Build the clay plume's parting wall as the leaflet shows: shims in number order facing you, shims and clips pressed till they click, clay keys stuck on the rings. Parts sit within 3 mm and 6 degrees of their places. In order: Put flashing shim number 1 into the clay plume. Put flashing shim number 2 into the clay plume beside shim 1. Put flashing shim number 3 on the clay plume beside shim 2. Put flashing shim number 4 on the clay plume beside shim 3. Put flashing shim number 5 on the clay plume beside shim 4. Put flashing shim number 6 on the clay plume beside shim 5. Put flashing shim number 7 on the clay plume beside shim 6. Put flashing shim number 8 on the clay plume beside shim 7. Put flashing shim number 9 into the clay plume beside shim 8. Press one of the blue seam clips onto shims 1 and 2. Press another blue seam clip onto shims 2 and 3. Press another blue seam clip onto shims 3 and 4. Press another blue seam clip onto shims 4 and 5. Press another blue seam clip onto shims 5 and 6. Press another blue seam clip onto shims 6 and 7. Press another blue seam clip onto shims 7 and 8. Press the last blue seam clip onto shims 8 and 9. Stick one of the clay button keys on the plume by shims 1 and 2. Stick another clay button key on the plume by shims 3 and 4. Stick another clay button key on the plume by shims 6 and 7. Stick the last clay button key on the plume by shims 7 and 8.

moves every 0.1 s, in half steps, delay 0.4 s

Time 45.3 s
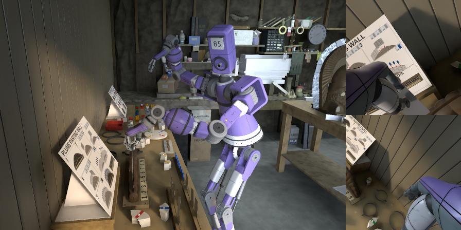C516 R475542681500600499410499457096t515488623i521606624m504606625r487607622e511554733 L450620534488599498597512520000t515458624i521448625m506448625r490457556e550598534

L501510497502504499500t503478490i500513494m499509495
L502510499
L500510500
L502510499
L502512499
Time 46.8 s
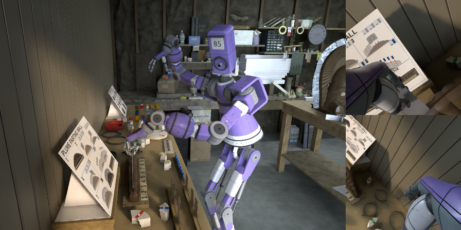C516 R475542682500600499410499457096t515488623i521606624m504606625r487607622e511554733 L451626533490599499599510514000t516459624i524449625m505448624r490457556e551600534

hold
hold
L500498500
L500494500
L500490500
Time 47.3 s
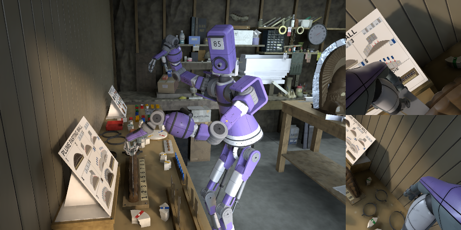C516 R475542682500600499410499457096t515488623i521606624m504606625r487607622e511554733 L451626533490600499599510514000t515459624i523448625m505448624r490457556e551600534

L500488500
L500488500
L500488500
L500488500
L500488500
L500488500
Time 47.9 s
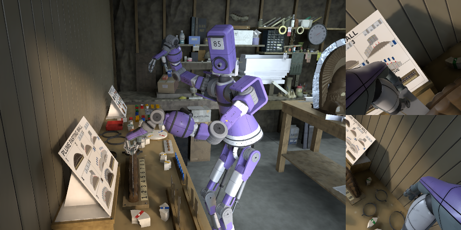C516 R475542681500600499410499457096t515488623i521606624m504606625r487607622e511554733 L451624533490600499599510513000t515459624i523448625m505448624r490457556e551599534

L500490500t501477489
L499492503
L497494507
L497498507
hold
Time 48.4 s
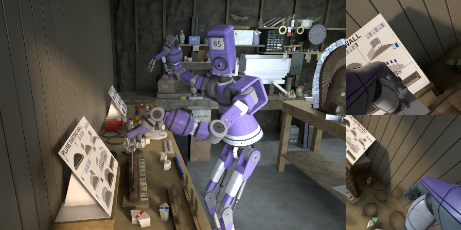C516 R475542681500600499410499457096t515488623i521606624m504606625r487607622e511554733 L451621533490600499599510513000t515459624i523449625m505448624r490457556e550598533

hold
hold
L500502500
L500506500499496498500
L499510498
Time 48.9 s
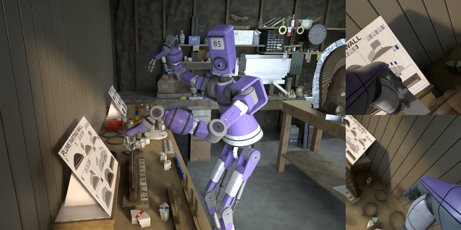C516 R475542681500600499410499457096t515488623i521606624m504606625r487607622e511554733 L450620534490600499599510513000t515459624i523448625m505448624r490457556e550597534

L499510498497496499500t500478490
L500510500
L500510500499500498500
L500512500
L500510500
L501512497
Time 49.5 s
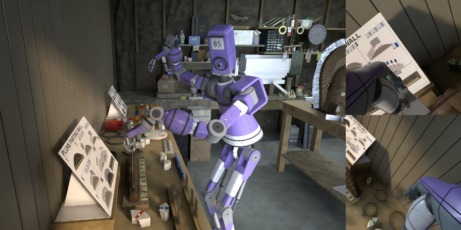C516 R475542681500600499410499457096t515488623i521606624m504606625r487607622e511554733 L450622533491600498598509516000t515459624i523449625m505448624r490457556e550598534

L501510497
L501510497
L502510499
L500512500
L500512500
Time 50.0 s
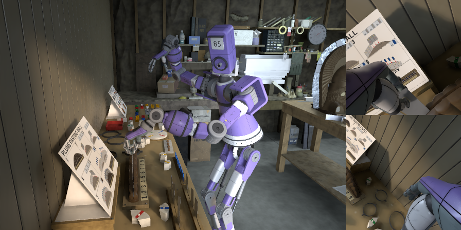C516 R475542681500600499410499457096t515488623i521606624m504606625r487607622e511554733 L450625533492600498598508516000t515459624i523449625m505448624r490457556e550599535

L500512500
L500510500
L500510500
L500510500
L500508500
